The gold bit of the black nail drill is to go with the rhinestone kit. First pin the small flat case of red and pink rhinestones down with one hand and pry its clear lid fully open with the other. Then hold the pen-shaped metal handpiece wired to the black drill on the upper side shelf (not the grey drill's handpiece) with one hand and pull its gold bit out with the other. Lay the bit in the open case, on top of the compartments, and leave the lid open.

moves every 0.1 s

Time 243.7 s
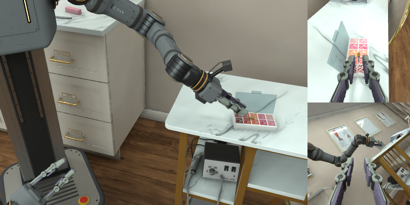C535 R442652391575449542566562458024e368621412 L565633436583555493491500400017e498598519

L448474503
L455479503
L467484503
L481490503
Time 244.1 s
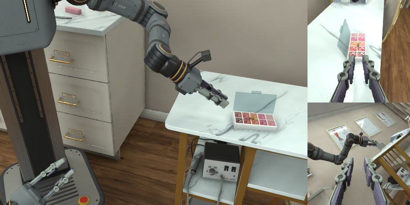C535 R442652391575449542566562458024e368621412 L552626436583555492491500400017e500592522

L490495502500500500519
hold
L498498501
hold
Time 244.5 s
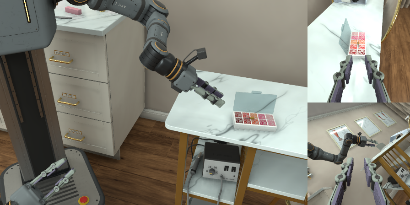C535 R442652391575449542566562458024e368621412 L548625437583555493491500400028e501591522

hold
hold
hold
hold
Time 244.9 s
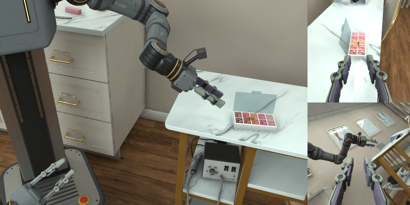C535 R442652391575449542566562458024e368621412 L548625437583555493491500400036e501590522

hold
hold
hold
hold
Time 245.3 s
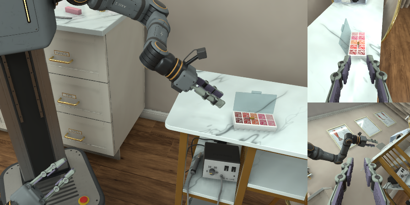C535 R442652391575449542566562458024e368621412 L548625437583555493491500400036e501590522

done
